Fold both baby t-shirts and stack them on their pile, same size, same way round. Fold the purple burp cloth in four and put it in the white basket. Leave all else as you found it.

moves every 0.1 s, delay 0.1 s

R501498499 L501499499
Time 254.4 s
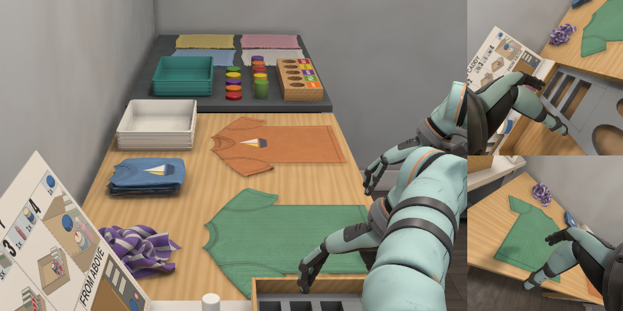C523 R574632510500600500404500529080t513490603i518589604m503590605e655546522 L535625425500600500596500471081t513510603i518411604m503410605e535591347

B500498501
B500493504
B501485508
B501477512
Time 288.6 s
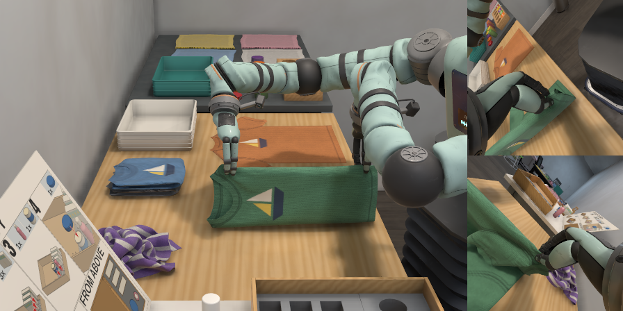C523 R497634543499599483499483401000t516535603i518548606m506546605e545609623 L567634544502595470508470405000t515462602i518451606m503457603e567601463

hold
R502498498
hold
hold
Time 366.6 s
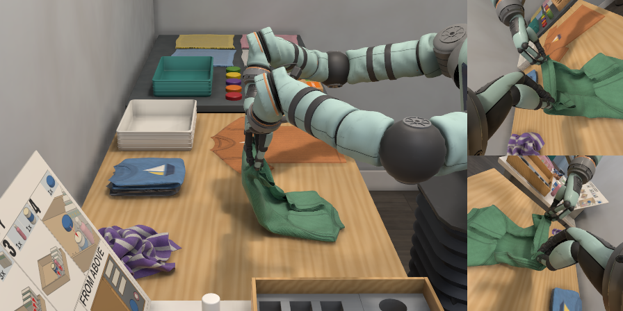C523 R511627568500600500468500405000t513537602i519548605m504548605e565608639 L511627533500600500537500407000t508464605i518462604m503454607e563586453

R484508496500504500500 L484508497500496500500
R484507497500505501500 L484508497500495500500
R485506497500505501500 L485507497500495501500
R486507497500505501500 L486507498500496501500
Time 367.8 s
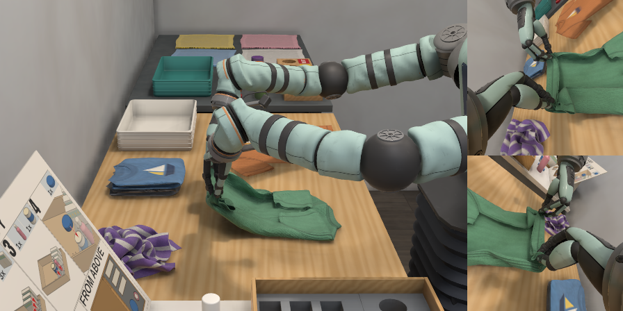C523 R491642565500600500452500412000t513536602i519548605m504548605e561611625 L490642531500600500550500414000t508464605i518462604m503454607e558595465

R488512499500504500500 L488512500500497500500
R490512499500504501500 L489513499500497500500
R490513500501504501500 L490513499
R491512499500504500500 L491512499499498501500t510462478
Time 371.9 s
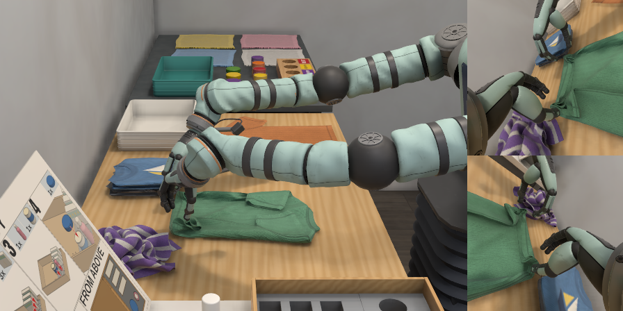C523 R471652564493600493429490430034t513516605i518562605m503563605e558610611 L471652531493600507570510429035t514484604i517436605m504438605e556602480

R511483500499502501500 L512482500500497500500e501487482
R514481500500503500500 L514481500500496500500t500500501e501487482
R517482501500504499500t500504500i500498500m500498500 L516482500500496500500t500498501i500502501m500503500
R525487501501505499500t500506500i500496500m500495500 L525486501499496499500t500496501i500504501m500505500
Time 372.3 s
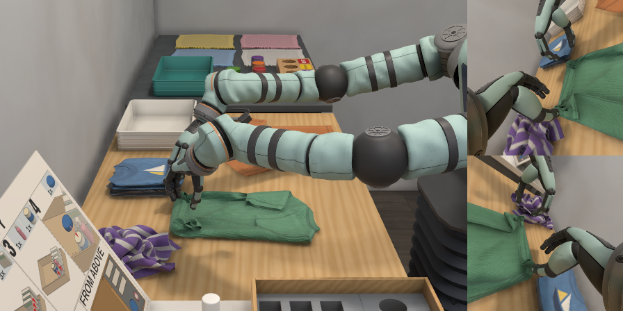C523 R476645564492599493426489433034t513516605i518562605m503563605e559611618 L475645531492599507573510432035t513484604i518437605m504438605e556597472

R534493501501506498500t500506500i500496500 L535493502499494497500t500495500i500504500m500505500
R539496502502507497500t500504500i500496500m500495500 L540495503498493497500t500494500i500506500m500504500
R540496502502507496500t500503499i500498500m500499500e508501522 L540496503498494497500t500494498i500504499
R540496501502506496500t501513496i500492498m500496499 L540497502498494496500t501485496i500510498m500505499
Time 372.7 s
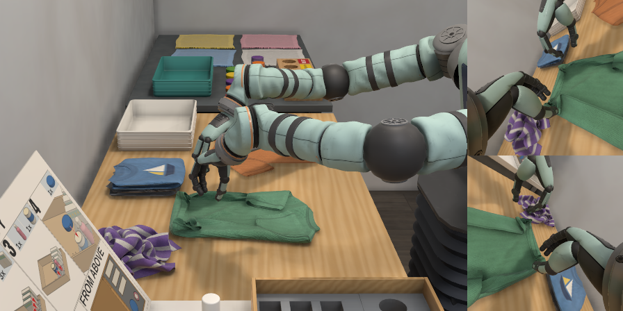C523 R490642565494600496420493441023t513522605i518558605m503557605e563614629 L490642532494600504579507439024t513479605i517442605m504443605e559589461

R539496500502506496500t500501500i500499500m500499500 L539496502498493496500t500498500i500502500m500501500
R539497501502507496500t501508498i500494499m500497499 L539496503498493497500t500492498i500506499m500503499
R536497501502506497500t499494502i500502501m500500501 L536496503498494497500t499506502i500497501m500499500
R522497501501504498500 L523497502
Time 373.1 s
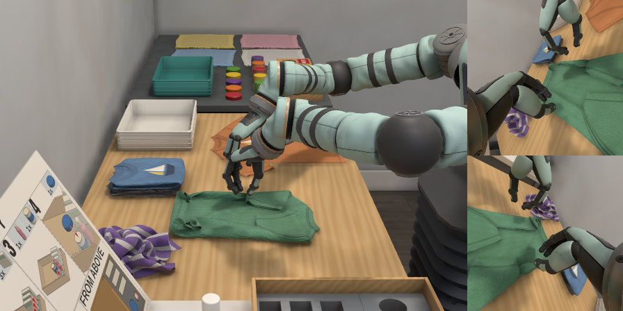C523 R507641565498600499414498449012t513529603i518553604m503555604e567613638 L507641532498600501585502447011t513470603i517448604m504446605e562584455

L508498501499499499500
R501499500 L501499500
hold
R502499501 L503500501t500503500i500498500m500497500
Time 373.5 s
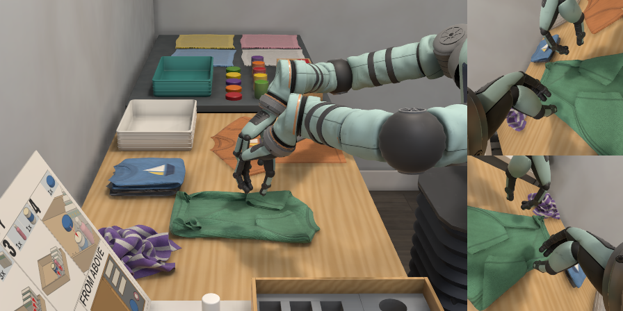C523 R510641565500600500413500451019t512523605i518555605m503556606e567613640 L510641533499600500586501449019t512476605i518445605m504445605e562583454

R509500507499500499500 L515505506501501500500t500508500i500492500m500492500
R515502513497500498500 L527511511501503501500t500508500
R518504515496500498500 L531513513501504502500
R518505515496500498500 L531513513501504502500
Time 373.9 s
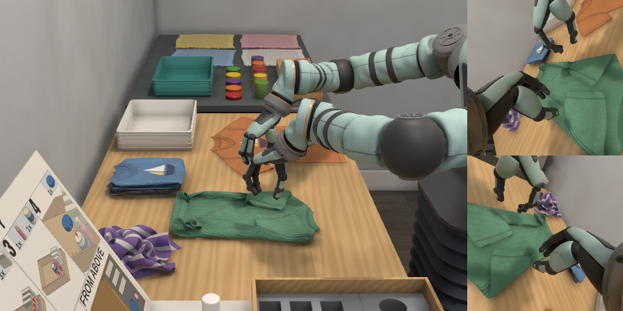C523 R515642569501600497413500451020t512523605i518555605m503556606e570614644 L518644536498600501585502447032t512483605i518438605m504438605e562585454

R518505516496500497500 L532514513501504502500
R517504515496500497500t500504500i500498500m500496500 L530514512501504501500e499512502
R513504511497499498500t501505499m500498499 L521512509501502501500e498510504
R510504507t502516496i499491498m500495498 L512512505
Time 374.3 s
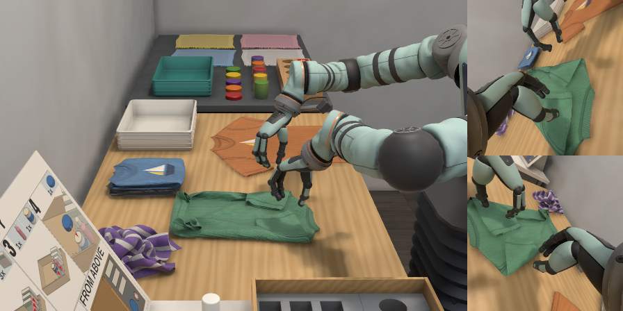C523 R522644575505599491413500451017t512525605i518555605m503554606e577616652 L530651541496600503581505442035t512484605i518437605m504437605e562590454

R508504504499500499500t500501500i500499500m500499500 L507511503
R508505504499501499500t500508497i500495498m500496499 L507510503
R508505504499500499500t499494502i500502501m500500501 L507511503
R508504504499500499500t499497501i500500501m500498500 L507511502
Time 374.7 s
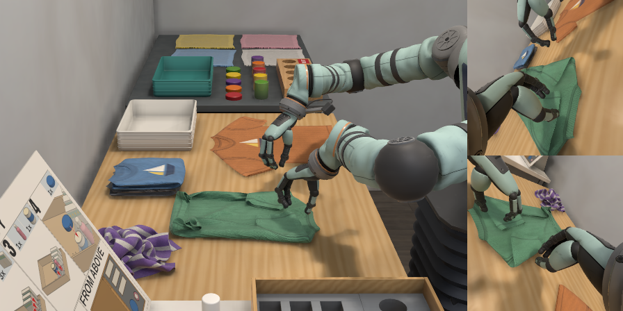C523 R525647577506599489413500451004t513533603i518550604m503550604e581617656 L533656543495600503582506442035t512484605i518437605m504437605e562594456

R508503503499500499500t500498501i500502501m500501500 L504511501
R507503502t501510497i500494498m500496499 L502511500
R504502501t500502500i500498500m500499500 L501509500
Rt501506498i500495499m500498500 L501506500
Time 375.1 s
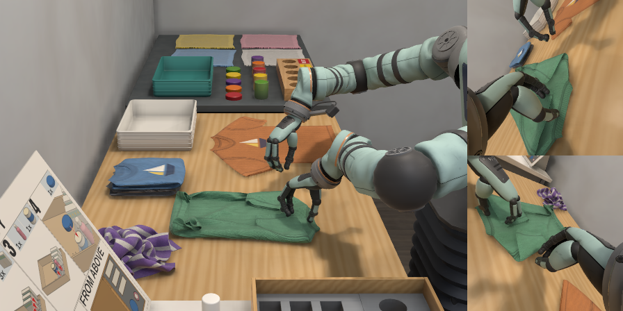C523 R528649579507599488413500451002t513534603i518548604m503549604e583619658 L534662543495600503582505442035t512484605i518437605m504437605e562599456

R501499500t499494502i500502501m500501501 L501502499
L501500499
hold
Lm500499501
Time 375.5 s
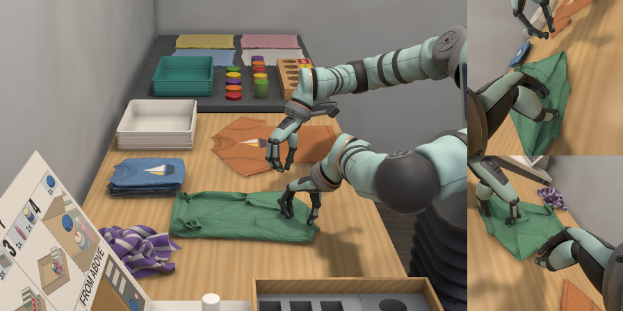C523 R528650579507599488413500451005t513531604i518549605m503549605e584619658 L534663543495600503581506442035t512484605i518437605m504437605e562600456

hold
hold
R500498499 Lt501500500
hold
hold
Lm499499500
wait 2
Li501500500m500499501
L501500500499500499500t500503500i501497500m500496501
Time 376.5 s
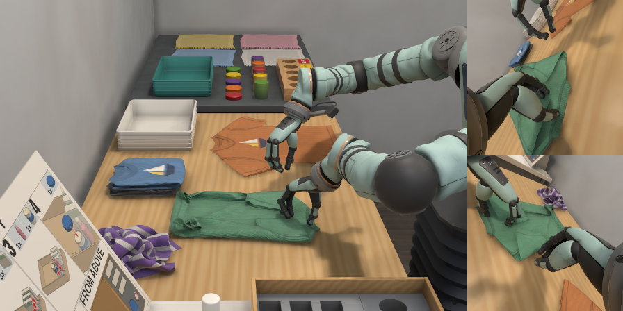C523 R528649579507599488413500451007t512529605i518549605m503549605e584619658 L534663543495600503581506442035t513484604i518437605m503437605e562600456

L500500501499500498500
L498500501t500504500i500496500m500495500
L498500501t500505500i500494500m500493500
L498500502t500503500i500495500
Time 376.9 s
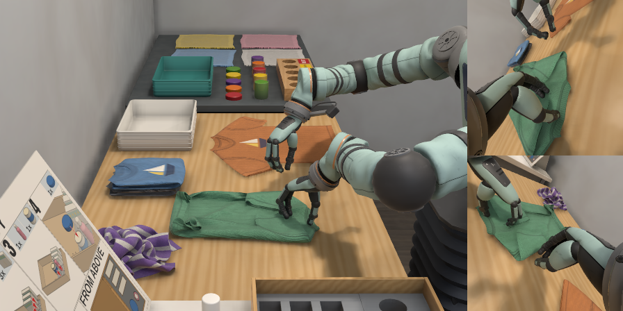C523 R528649579507599488413500451007t512529605i518549605m503549605e584619658 L534663544497600502582504442040t513487604i518434605m503435605e562600457

L498500502t500506500i500492500m500491500
L498500502t500504500i500495500
L499500501499500499500t500509500i500491500m500490500
L499500501t501507500i500494500m500494501
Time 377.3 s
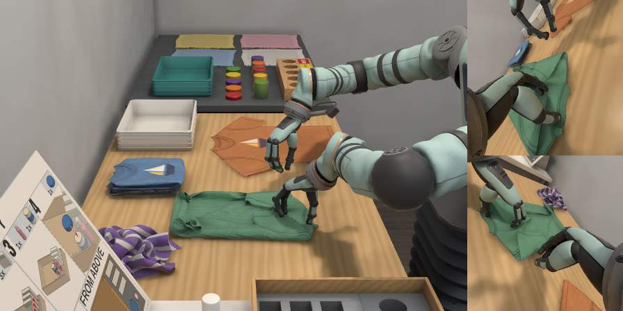C523 R528649578507599488413500451007t512529605i518549605m503549605e584619658 L533663545497600502582504442051t512491604i518428605m503427605e561600458

L498500501t501511499i500491499m500491500
L498500501
L498500502t500510499i499492499m501491500
L498500502t500508499i499494500m501492500
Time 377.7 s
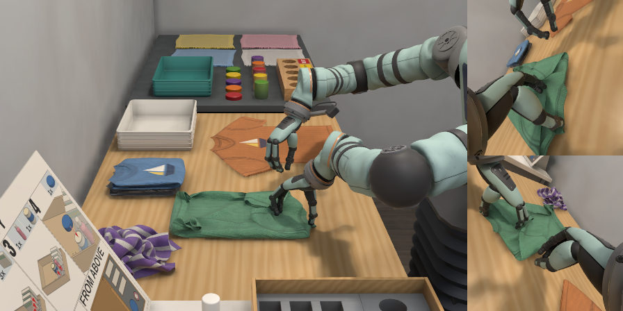C523 R528649579507599488413500451007t512529605i518549605m503549605e584619658 L532663545497600501582503442068t513500604i518420604m503420605e561599459

L499500501t500509499i500493500m500491500
L499499501t500507499m500492500
L498499502t500504500i500496499m500493500
L498499502t500500501m500494500
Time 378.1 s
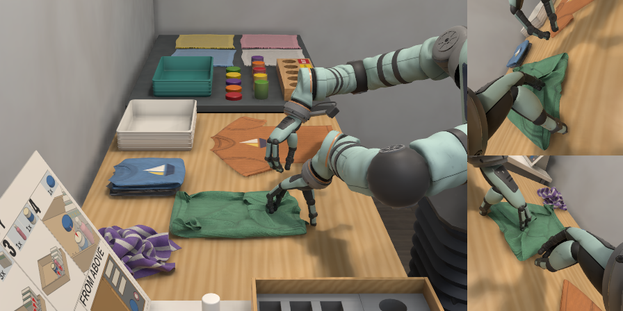C523 R528649579507599488413500451007t512529605i518549605m503549605e584619658 L531663546497600501582503442081t513510603i518411604m504411605e560600460

L498499501i500501501
L498499501t500499500i500501500m500496499
L499499501500500499500t500501499i500501500m500497499
L499499501t500501500m500498500
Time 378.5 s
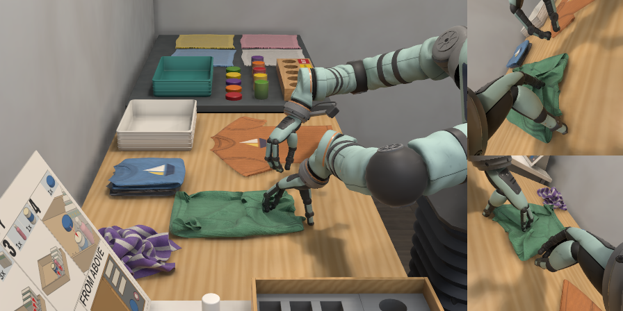C523 R528649579507599488413500451007t512529605i518549605m503549605e584619658 L530663547498600501582503442081t513509604i517412605m504406604e560600461

L499499501t500501500m499500500
Li501496499
Lm499501500
Lm500502501
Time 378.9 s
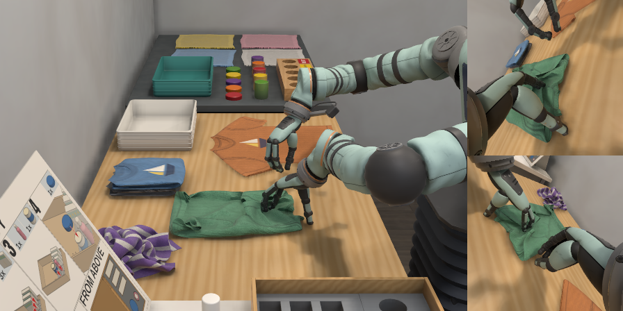C523 R528649579507599488413500451007t512529605i518549605m503549605e584619658 L529663547498600501582502442081t513510603i518413605m503406604e560599462

Li501497499
Li500498499m500503501
Li499500500m500504501
L501499500498500497500
L501498500496500495500m500504501
L505498497m500505501
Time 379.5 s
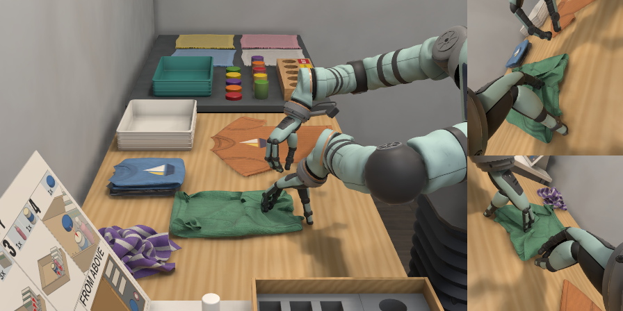C523 R528649579507599488413500451007t512529605i518549605m503549605e584619658 L529663547500600500582501442081t513510603i518410604m503407605e559599462

L508499495i500501500
L509500493m500505500
L510500493m500505500e502497495
L510500493
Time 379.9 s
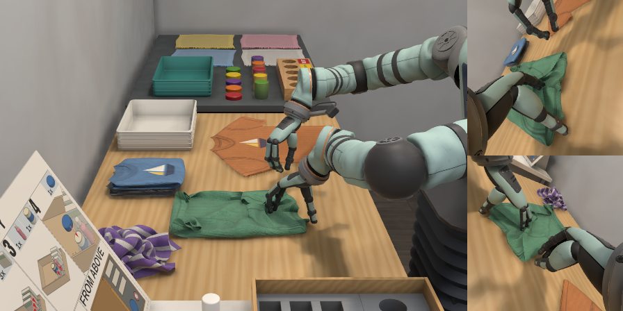C523 R528649579507599488413500451007t512529605i518549605m503549605e584619658 L531662546502600498582497442081t513510603i517412604m503410605e559597461

L510500494m500503501
L509500494
L508500494
L508500494
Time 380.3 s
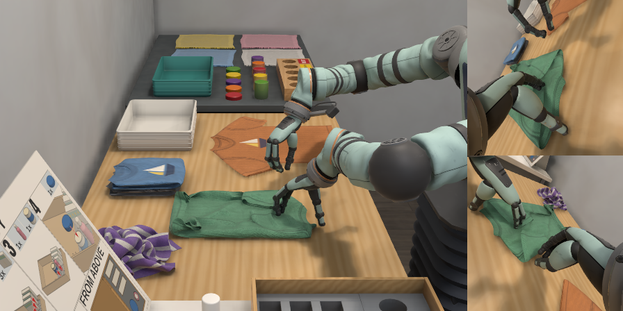C523 R528649579507599488413500451007t512529605i518549605m503549605e584619658 L535662543502600498582497442081t513510603i517411604m503411605e561596459

L508500495
L508500495m501502501
L508500495
L508500495
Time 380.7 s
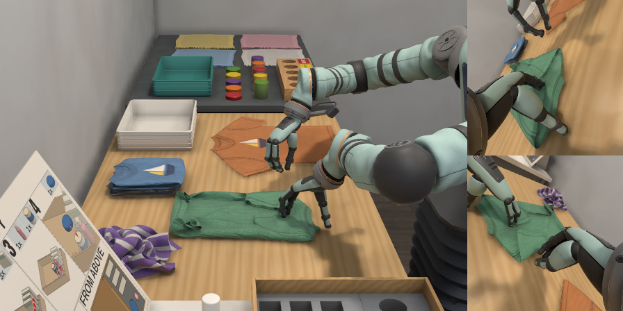C523 R528649579507599488413500451007t512529605i518549605m503549605e584619658 L538662541502600498582497442081t513510603i517411604m503410605e562597457

L508500495
L505500496
L503500498m500504501
hold
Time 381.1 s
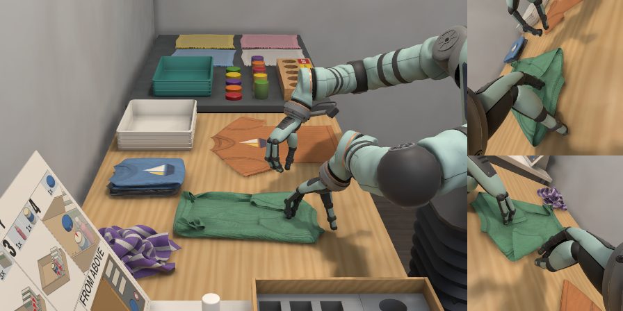C523 R528649579507599488413500451007t512529605i518549605m503549605e584619658 L540662539502600498582497442081t513510603i517411604m504410605e562597455

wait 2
Lm499504501
hold
Lm499505501
L502500499i500504501m500502500
L506499500499500498500t500495501i500508502m500503500
L510499500498500497500t500497501i500503501m500504500
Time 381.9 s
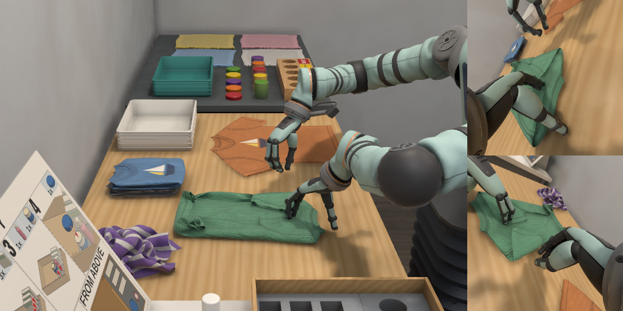C523 R528649579507599488413500451007t512529605i518549605m503549605e584619658 L541662539502600498582497442081t513510603i517412604m503410605e563597455

L512499501t500491502i500509501m500506501
L512499501498500498500t500499500i500501500m501502500
L512499502498500497500t500497500m501506501
L513499502t500492501i500504501m501504501
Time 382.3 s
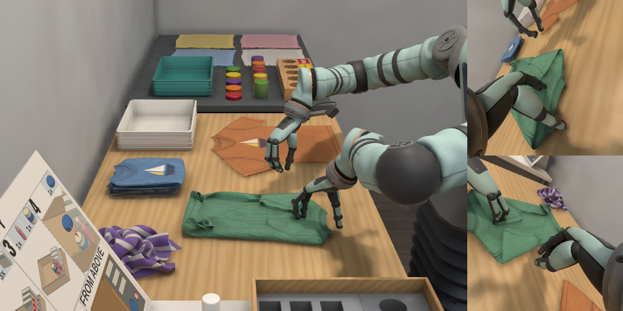C523 R528649579507599488413500451007t512529605i518549605m503549605e584619658 L545662540505600496581494442075t513504605i517420606m503413605e562596456

L513499502499500497500t499500500i501500500m500502501
L512500501498500497500t500497499i500503499m500505500
L512500501t500499499i500502499
L513500502498501498500i500504499m501509500
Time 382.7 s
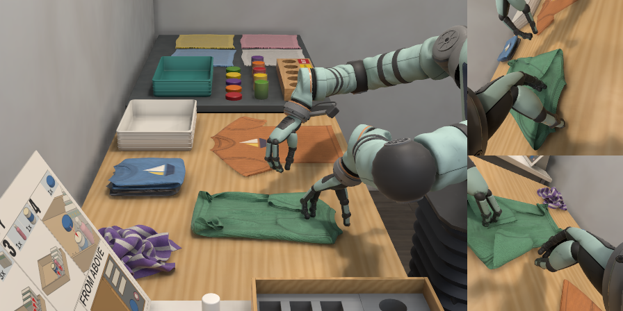C523 R528649579507599488413500451007t512529605i518549605m503549605e584619658 L550661541508600494581490443072t513501605i518420606m503414605e561596457

L513500502498500497500t500496500i500504500m501506500
L512500501498500497500t500495500i500505500m501506500
L512500501499500497500t500495500m500506501
L513500502499500497500t500495500i500505500m500506501
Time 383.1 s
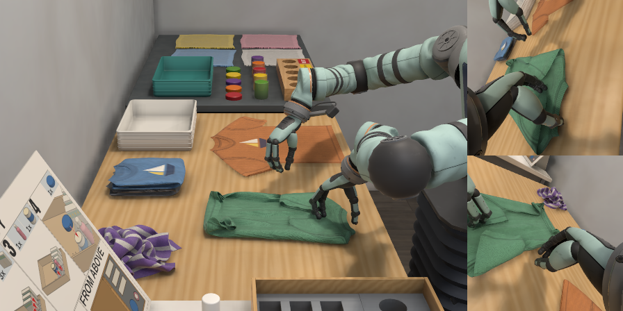C523 R528649579507599488413500451007t512529605i518549605m503549605e584619658 L555661541510599492581487443061t513497605i517425605m503421604e560595459

L513500502498500497500t500496500m500505501
L511498501t500496500i500504500m500505500
L506493501t500497500m500505500
R500498499500501501500 L498487499500499500500t500493500i500506500m500509500
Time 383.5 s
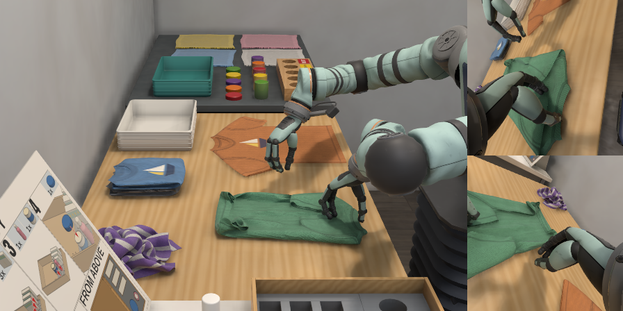C523 R528649579507599488413500451007t512529605i518549605m503549605e584619658 L559661542513599490581484443051t513492605i517431605m503426605e559595461

R499497496501503501500 L485484496502496503500t500489500i500511500m500512500
R498496494501505501500 L476483493503494505500t500489500i500512500m500512500
R497496494501506501500 L473483491504493507500t500497500i500502500m500503500e505489488
R497496494501507501500 L473483491504492507500t500488497i500507498m501504499
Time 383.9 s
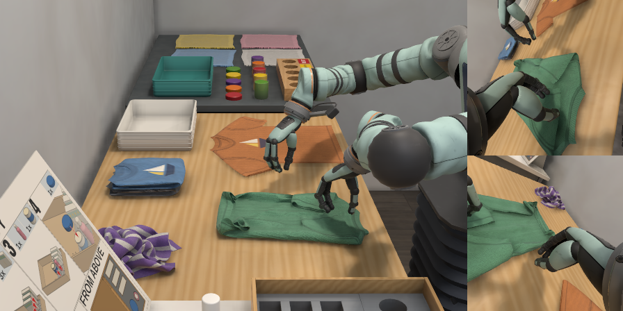C523 R527649577505599488411500454007t512529605i518549605m503549605e582619656 L553655541510599493584488447030t513482605i517441605m503438605e560591459

R498496494502506500500 L473483492504492507500t500498500i500502500m500503500
R497496494502506500500 L472485492503492506500t500494500i500507500m500509500
R495497493501506501500 L471491492501492503500t500500501i500501501m500509500
R494497492501505501500 L471495492500493501500t500497500i500503500m500505500
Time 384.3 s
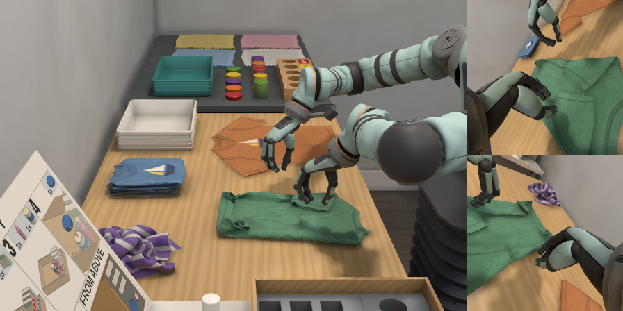C523 R525648575504599490407500463007t512529605i518549605m503549605e579618653 L540649537501600500590499457020t513477604i517445605m503443605e562587454

R494497492501505500500 L471497492500493501500t500497500i500504500m500504500
R494497492501505500500 L471497492500492501500t500496500
R494497492500505501500 L472496493500492501500t500499500i501500500m501500500
R495497494500505501500 L476496494500494501500t500490497i500506498m500504499
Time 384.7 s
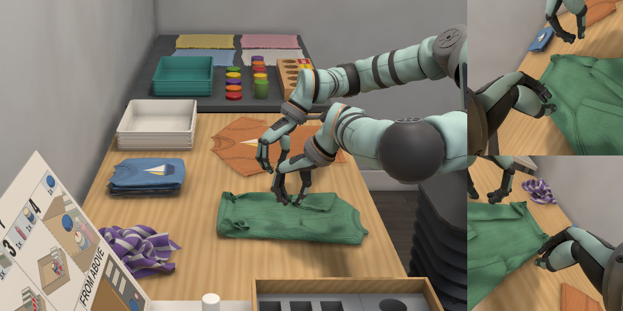C523 R522647572503600491404500471007t512529605i518549605m503549605e575618648 L527648534500600500595500468011t513473604i517449605m503450605e562587454

R498498497 L488498497500497500500t499500500i500499500m500500501
L498498499t500492498i500505499m500503499
Lt502485494i499509496m500505497
Lt500502501i500498501m500499500
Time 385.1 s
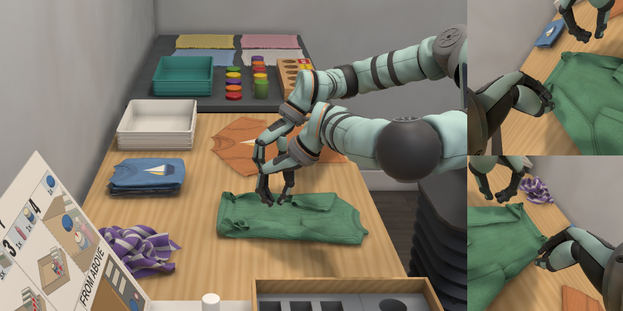C523 R520647570502600491403500475007t512529605i518549605m503549605e574618646 L520647532500600500596499473005t513469603i518451604m504451605e562586455

Li500496502
hold
R501499500 L501499500
hold
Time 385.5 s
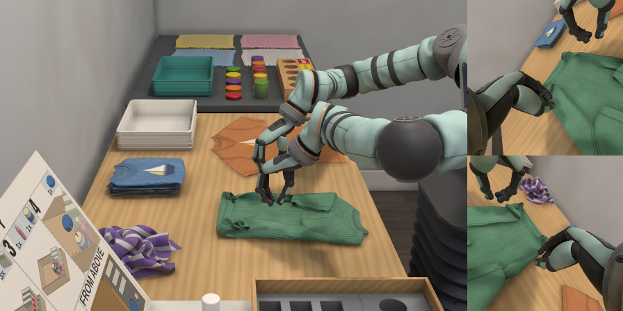C523 R520647570502600491403500475007t512529605i518549605m503549605e574618646 L520647532500600500596500473006t513469604i517451605m503451605e562586455

hold
R496503496499503502500 L498503499503497503500
R491508492499507505500 L495508497505494505500
R489510490499509506500 L495511496506493505500
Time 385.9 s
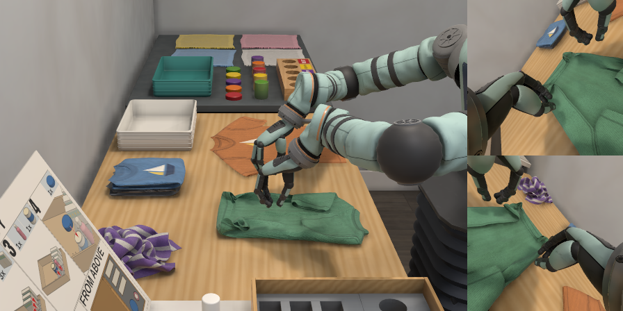C523 R519648569499600491402497478007t512529605i518549605m503549605e574619645 L519648532497600502597503476007t513470604i517451605m503450605e562587455

R489510490498509506500 L495511497506494505500
R489510491498508506500 L495510498505494505500
R489510491498507506500 L495510498505494505500
R492510494499505504500 L496511498503496502500
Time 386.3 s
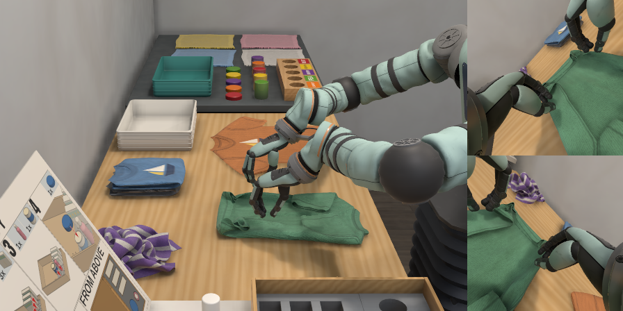C523 R513654565490599489401489491007t512529605i518549605m503549605e573625639 L516653531490599510598512486007t513471604i517451605m503450605e563594453

R495510497 L497512499501499499500e498506504
R495510498 L497513501500500497500
R495510499 L496512501499500497500
R496507500500500503500 L493507500500500498500
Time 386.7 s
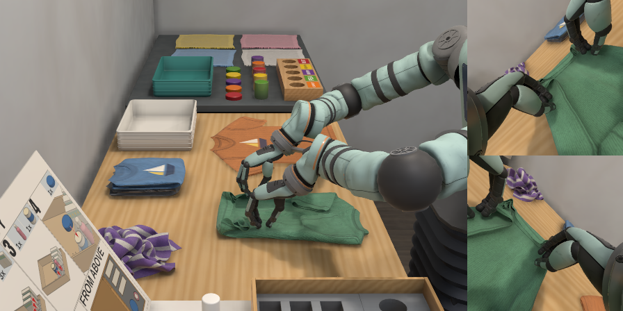C523 R510659563487599489401487494007t512529605i518549605m503549605e573628636 L514660531492599511599510489007t513471604i517451605m503450605e563598454

R497506500499500506500 L490502500500500500500
R499504500499500507500 L489500500501500506500
R501503500500500507500 L490500500501500511500
R502503500500500507500 L495501500501500512500
